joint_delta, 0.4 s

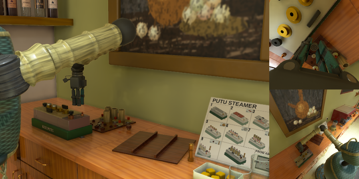R joints 108 7 68 98 -74 -69 -30, 647 198 148, 0 1 -100, 91 42 0, 23. Torso joints 728. Base. Camera -324 -1175 536, 71 68 -19, 69 -72 1

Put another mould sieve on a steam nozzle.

R556477521561542504728495 B500500500
